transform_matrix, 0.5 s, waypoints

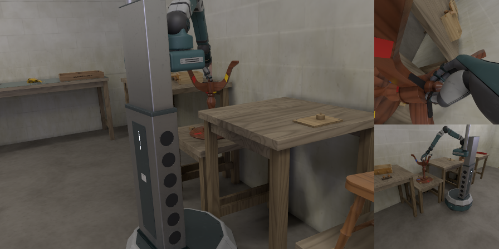R 556 425 930, 31 -14 -94, 42 91 0, 23, tips 16 28 124, 24 67 125, 6 66 125. Base. Camera -637 -1131 1154, 52 81 -26, 83 -55 -6
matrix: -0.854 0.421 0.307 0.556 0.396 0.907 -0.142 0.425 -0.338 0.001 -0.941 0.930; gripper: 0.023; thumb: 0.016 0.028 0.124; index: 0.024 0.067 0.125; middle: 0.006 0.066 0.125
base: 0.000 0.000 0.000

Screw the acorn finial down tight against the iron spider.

matrix: -0.773 0.623 0.120 0.557 0.616 0.782 -0.091 0.426 -0.151 0.004 -0.989 0.929; gripper: 0.007; thumb: 0.018 0.058 0.112; index: 0.022 0.053 0.120; middle: 0.006 0.052 0.119
